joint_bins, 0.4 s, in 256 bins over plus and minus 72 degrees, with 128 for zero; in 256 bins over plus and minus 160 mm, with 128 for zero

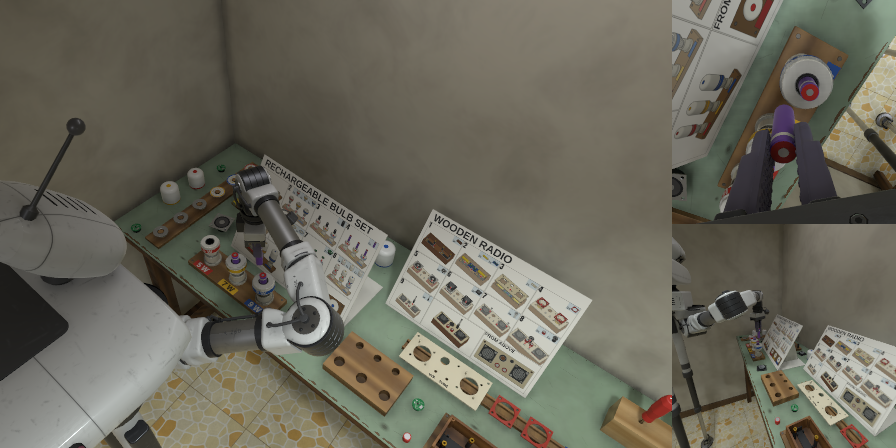R joints 63 110 -73 126 -64 92 116, 594 32 193, 0 -1 -100, -77 -64 1, 17. Torso joints 628. Base. Camera 35 -566 1199, 56 37 -74, 62 -78 7

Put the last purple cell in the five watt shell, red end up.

95 129 125 123 127 127 156 0 129 128 128 128
